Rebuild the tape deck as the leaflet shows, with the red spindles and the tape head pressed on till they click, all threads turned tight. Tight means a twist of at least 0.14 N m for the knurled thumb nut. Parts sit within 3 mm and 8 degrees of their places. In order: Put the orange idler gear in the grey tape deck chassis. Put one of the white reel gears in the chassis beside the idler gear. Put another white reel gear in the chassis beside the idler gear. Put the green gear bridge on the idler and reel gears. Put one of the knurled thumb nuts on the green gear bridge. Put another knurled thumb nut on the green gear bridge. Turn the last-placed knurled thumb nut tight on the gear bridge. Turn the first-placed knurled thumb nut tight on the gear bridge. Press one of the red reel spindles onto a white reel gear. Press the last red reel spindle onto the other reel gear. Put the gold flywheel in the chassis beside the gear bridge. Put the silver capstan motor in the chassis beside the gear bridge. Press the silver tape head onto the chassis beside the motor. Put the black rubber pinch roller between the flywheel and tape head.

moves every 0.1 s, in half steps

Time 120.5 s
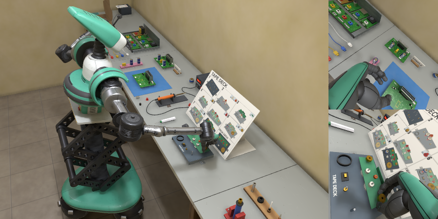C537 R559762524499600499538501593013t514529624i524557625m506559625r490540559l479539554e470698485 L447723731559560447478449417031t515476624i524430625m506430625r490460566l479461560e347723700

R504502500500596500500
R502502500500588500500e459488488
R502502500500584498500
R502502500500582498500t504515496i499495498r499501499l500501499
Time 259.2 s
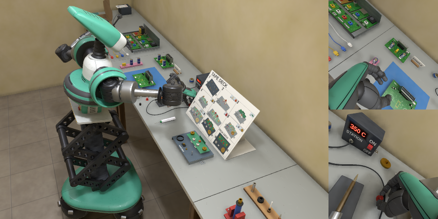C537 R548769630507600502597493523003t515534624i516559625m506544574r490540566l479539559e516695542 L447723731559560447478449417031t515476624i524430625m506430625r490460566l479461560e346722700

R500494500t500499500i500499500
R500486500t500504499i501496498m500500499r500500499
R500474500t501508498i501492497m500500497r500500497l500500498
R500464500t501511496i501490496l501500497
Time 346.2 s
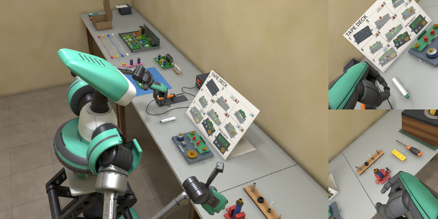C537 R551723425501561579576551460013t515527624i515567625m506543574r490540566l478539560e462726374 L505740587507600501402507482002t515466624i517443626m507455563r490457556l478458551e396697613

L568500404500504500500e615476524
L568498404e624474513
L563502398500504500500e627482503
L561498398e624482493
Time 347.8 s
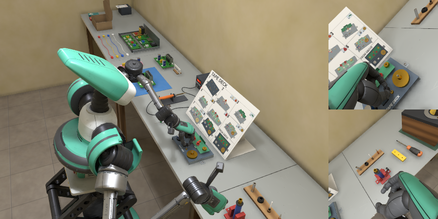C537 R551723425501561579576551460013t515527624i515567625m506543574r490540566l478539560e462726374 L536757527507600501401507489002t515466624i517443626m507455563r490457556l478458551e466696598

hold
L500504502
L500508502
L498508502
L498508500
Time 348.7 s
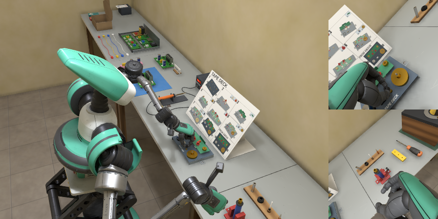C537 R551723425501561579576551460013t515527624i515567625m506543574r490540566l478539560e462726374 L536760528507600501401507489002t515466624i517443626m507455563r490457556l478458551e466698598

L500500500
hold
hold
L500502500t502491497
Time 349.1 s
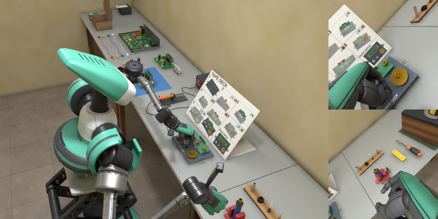C537 R551723425501561579576551460013t515527624i515567625m506543574r490540566l478539560e462726374 L536760527507600501401507489002t515466624i517443626m507455563r490457556l478458551e466698598

L500506500
L500510500
L500510500
L500510500
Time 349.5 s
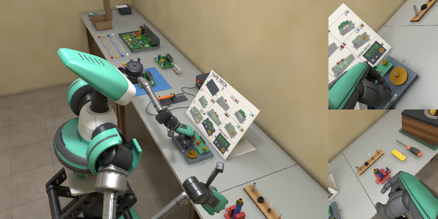C537 R551723425501561579576551460013t515527624i515567625m506543574r490540566l478539560e462726374 L536761528507600501401507489002t516466624i517443626m507455563r490457556l478458551e466699598

L500508500
hold
L498502500
hold
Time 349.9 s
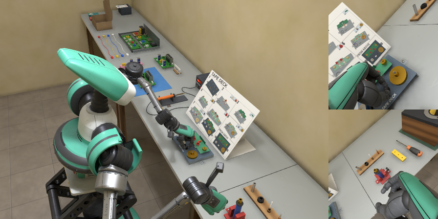C537 R551723425501561579576551460013t515527624i515567625m506543574r490540566l478539560e462726374 L536762528507600501401507489002t516466624i517443626m507455562r490457556l478458551e466699598

hold
L500500500t501493498i501507497
Lt500498499i500503499
Lt500501500i500499500
Lt500501500i500499500
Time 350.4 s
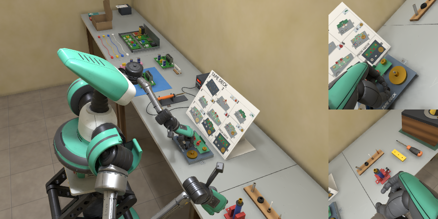C537 R551723425501561579576551460013t515527624i515567625m506543574r490540566l478539560e462726374 L536763528507600501401507489004t516468624i516442626m507455563r490457556l478458551e466699598

Lt500502500i500498500
Lt500502500i500498500
Lt500506500i499493500m500500502r500501501l500501501
L500498500t500510500i499488500r500501502
Lt500512500i499486500m500501505r500502506l501502505
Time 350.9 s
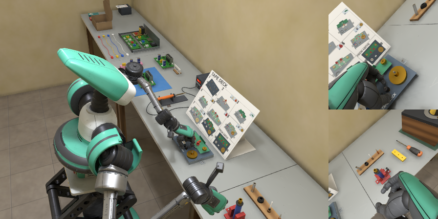C537 R551723425501561579576551460013t515527624i515567625m506543574r490540566l478539560e462726374 L536763528507600501401507489016t516475624i516433626m507455564r490458557l478459552e466699598

Lt499508500m500502508r500501504l501501504
Lm500502508r500502507l501501506
Lt500501500m500500506r500501505l500501504
Ll500501504
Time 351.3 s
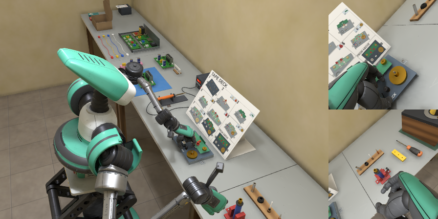C537 R551723425501561579576551460013t515527624i515567625m506543574r490540566l478539560e462726374 L536762528507600501401507489025t515481624i515426626m507456573r490460565l479461558e466699598

Lr500500502
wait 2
L500494500
L500476500
L500454500e498472500
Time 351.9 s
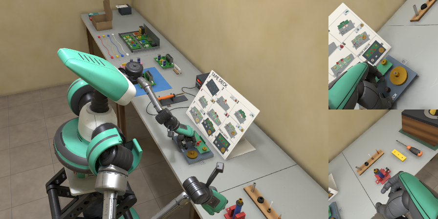C537 R551723425501561579576551460013t515527624i515567625m506543574r490540566l478539560e462726374 L536761528507600501401507489025t515481624i515426626m507456574r490460566l478461560e466699598

L498432500500500502500e496460502
L496414500499500506500e492456505
L480406504499498512500e487454507
L464402507497498516500e479450510
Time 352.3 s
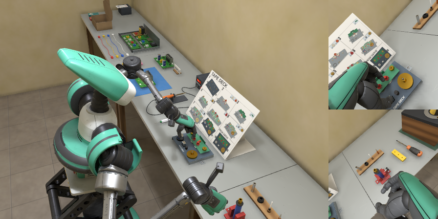C537 R551723425501561579576551460013t515527624i515567625m506543574r490540566l478539560e462726374 L534745528503600500401503488025t515481624i515426626m507456574r490460566l478461560e465690599

L439418509498500520500
L419438511498500520500
L411450512498500520500
L415456512498500518500
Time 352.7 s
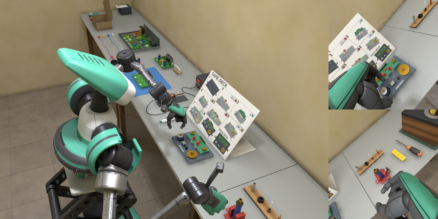C537 R551723425501561579576551460013t515527624i515567625m506543574r490540566l478539560e461726374 L518730530490600499401490489025t515481624i515426626m507456574r490460566l478461560e457683603

L427462511497500516500
L444472507499500512500
L468484505
hold
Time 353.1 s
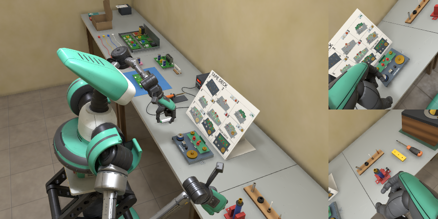C537 R551723425501561579576551460013t515527624i515567625m506543574r490540566l478539560e461726374 L507725531483599498402483489025t515481624i515426626m507456574r490460566l478461560e452681606

hold
hold
hold
hold
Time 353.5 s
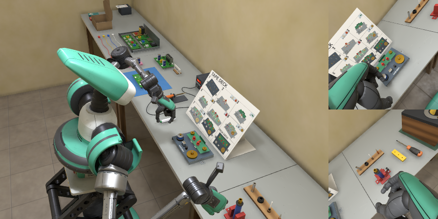C537 R551723425501561579576551460013t515527624i515567625m506543574r490540566l478539560e461726374 L506724531482598498402482489025t515481624i515426626m507456574r490460566l478461560e452681606

hold
hold
hold
hold
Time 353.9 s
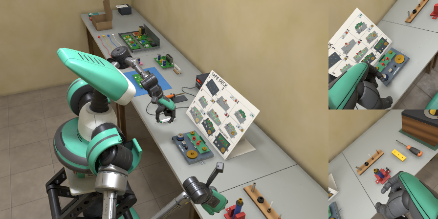C537 R551723425501561579576551460013t515527624i515567625m506543574r490540566l478539560e461726374 L506724531482598498402482489025t515481624i515426626m507456574r490460566l478461560e452681606

hold
hold
hold
hold
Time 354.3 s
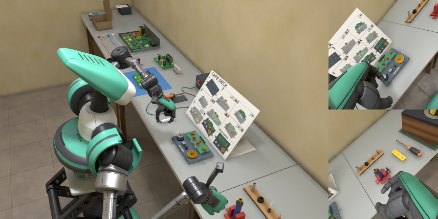C537 R551723425501561579576551460013t515527624i515567625m506543574r490540566l478539560e461726374 L506724531482598498402482489025t515481624i515426626m507456574r490460566l478461560e452681606

done
